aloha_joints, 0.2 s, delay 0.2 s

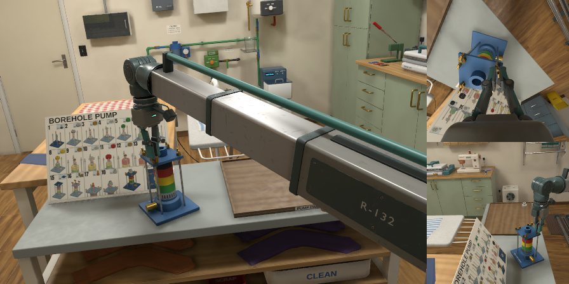R joints -34 100 201 201 0 -100 169, 758 470 214, 0 0 -100, -71 71 0, 7. Torso joints 663. Camera -205 356 581, 94 -5 -35, -9 -99 -8
[-0.586, 1.743, 0.201, 0.201, 0.003, -1.743, 2.941, 0.07, 0.663]

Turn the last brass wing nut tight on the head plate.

[-0.585, 1.753, 0.202, 0.202, 0.003, -1.753, 2.554, 0.32, 0.663]
